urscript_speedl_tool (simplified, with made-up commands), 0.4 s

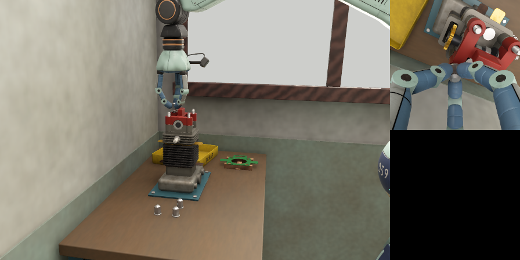R -57 176 997, 1 100 0, -27 0 -96, 8, tips 0 -12 146, 10 5 146, -11 7 146. Base. Camera 411, 0 25 97, 100 -1 0

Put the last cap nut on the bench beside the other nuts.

speedl(in_tool([-0.001, 0.000, -0.005, 0.01, 0.01, -2.15]), a=5)
rq_move(255)
set_thumb([0.000, 0.000, 0.000])
set_index([0.000, 0.000, 0.000])
set_middle([0.000, 0.000, 0.000])
set_base([0.000, 0.000, 0.000])
